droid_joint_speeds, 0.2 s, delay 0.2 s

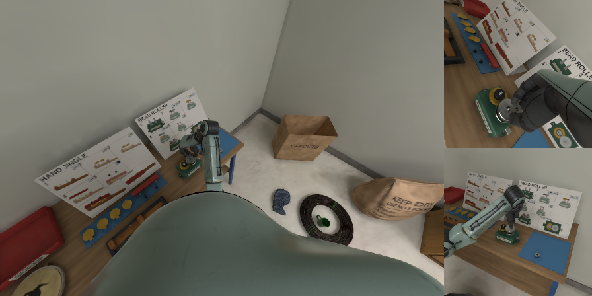R joints 7 17 105 36 -105 -57, 574 63 126, 0 -1 -100, 43 90 -1, 17, tips 20 37 149, 31 73 149, 8 73 150, -13 51 67. Torso joints 679. Camera 100 -14 841, 55 -12 -82, -21 -98 0

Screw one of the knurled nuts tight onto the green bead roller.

[0.00, 0.00, 0.00, 0.00, 0.00, 0.00, 0.98, 0.000, 0.000, 0.000, 0.000, 0.000, 0.000, 0.000, 0.000, 0.000, 0.000, 0.000, 0.000, 0.000]
